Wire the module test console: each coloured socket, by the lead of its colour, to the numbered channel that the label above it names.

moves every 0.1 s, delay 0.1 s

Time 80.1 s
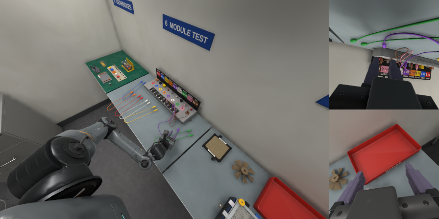C555 R630646194572567519526500403094e516655164 L520687327549551571417500556025e423635313 E550555

hold
hold
hold
L504502504500499501500
L510504509500497501500
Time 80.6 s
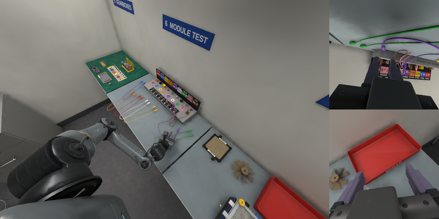C555 R630646194572567519526500403094e516656164 L520687327549550571417500556025e423635312 E550555

L517507516500494500500
L520511521500491500500
L516513521500492500500
L511513518500495500500
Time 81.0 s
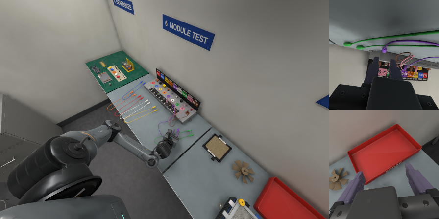C555 R630646194572567519526500403094e516656164 L528692336541550577412500547025e432639310 E550555

L505512513
L503510507
L502507504
L501504502
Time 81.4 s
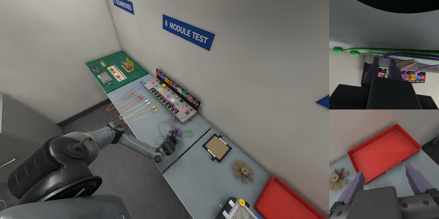C555 R630646194572567519526500403094e516656164 L530696340539550577411500545025e434639309 E550555

hold
hold
L500500500
hold
L500500500500500500475
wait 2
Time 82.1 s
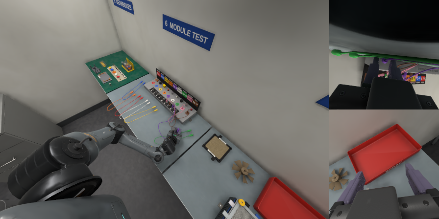C555 R630646194572567519526500403094e516656164 L530697340539550577411500545025e434639309 E550555

hold
hold
hold
hold
hold
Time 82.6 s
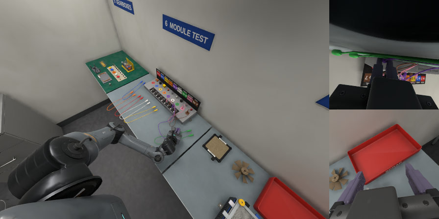C555 R630646194572567519526500403094e516656164 L530697340539550577411500545011e434639309 E550555

L500492500
L500482500
L500468501
L500455503499499499500
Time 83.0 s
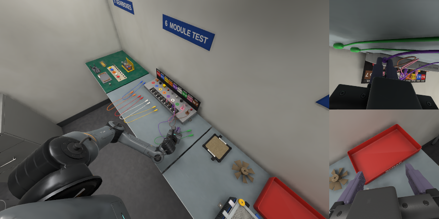C555 R630646194572567519526500403094e516656164 L530686340539550577411500545011e433638311 E550555

L497453513492495492500
L494458523486491484500
R499501501 L492471529484489482500
L491486529484489483500e461493495
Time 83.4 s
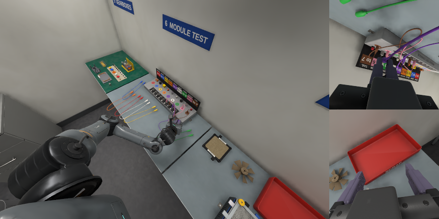C555 R630646194572567519526500403094e516656164 L528671349540556573408524533011e423631317 E550555

L491494528484489483500e466499487
L491497529483488483500e475505483
L491498530482487483500e486510481
L490498532480484482500e499516479
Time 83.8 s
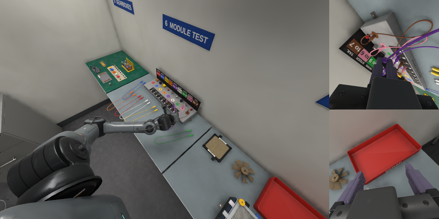C555 R629646194572567519526500403094e516656164 L524669363543564564416554502011e412632311 E550555

L490497535477481480500e516527472
L489497537475479479500e534533468
L488498536474478480500
L488496537474477482500
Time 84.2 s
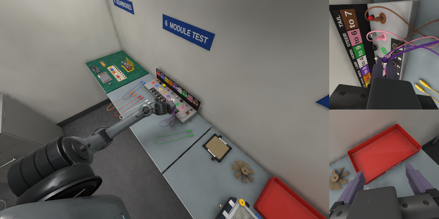C555 R630646194572567519526500403094e516655164 L520668377545571554439568460011e425645298 E550555

L489496538475476484500
L489496538475476485500
L488497538475475486500
L489497538475475487500
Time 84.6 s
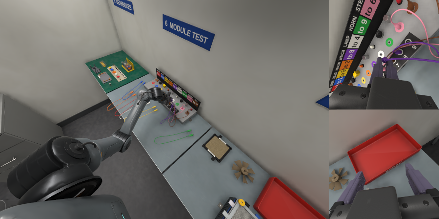C555 R630646194572567519526500403094e516656164 L515667396546580539482551416011e449644302 E550555

L489497540475474489500
L488501541476474490500
L489507542476474492500
L493519537478476493500
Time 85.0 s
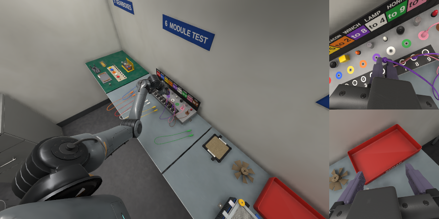C555 R630646194572567519526500403094e516656164 L511668412546585526518520404011e460629318 E550555

L498531528482479495500
L500535516488485498500
L500527507495493500500
L500517503
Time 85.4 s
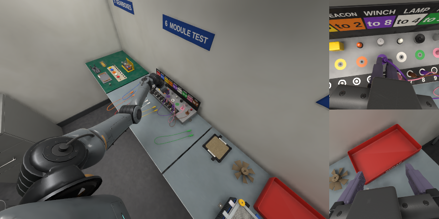C555 R630646194572567519526500403094e516656164 L512680419545587519540499408011e459619327 E550555

L500510501
L500506501
hold
hold
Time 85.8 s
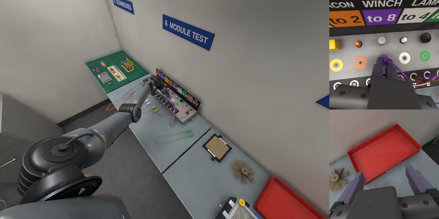C555 R630646194572567519526500403094e516656164 L512683420545587520540500408011e459618328 E550555

hold
L499500500
L499501500
L498503500
L498505499
L499506499
